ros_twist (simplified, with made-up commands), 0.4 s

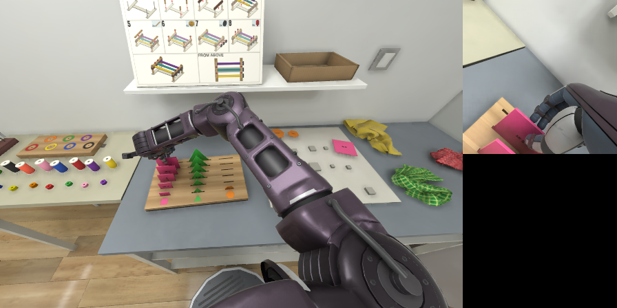R 617 2 83, 3 0 -100, 95 -32 3, 13, tips 12 26 104, 20 52 105, 5 52 105, -9 34 53, -18 33 48. Base. Head -28 47. Camera 122 -39 557, 60 -32 -73, -47 -88 0

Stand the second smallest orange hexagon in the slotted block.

twist: {linear: {x: 0.000, y: -0.001, z: 0.015}, angular: {x: 0.00, y: 0.00, z: 0.00}}
gripper: {position: 0.013}
thumb: {thumb_x: 0.000, thumb_y: 0.000, thumb_z: 0.000}
index: {index_x: 0.000, index_y: 0.000, index_z: 0.000}
middle: {middle_x: 0.000, middle_y: 0.000, middle_z: 0.000}
ring: {ring_x: 0.001, ring_y: -0.001, ring_z: 0.003}
little: {little_x: -0.001, little_y: 0.000, little_z: 0.005}
cmd_vel: {linear: {x: 0.000, y: 0.000}, angular: {z: 0.000}}
head: {pan: 0.00, tilt: 0.00}
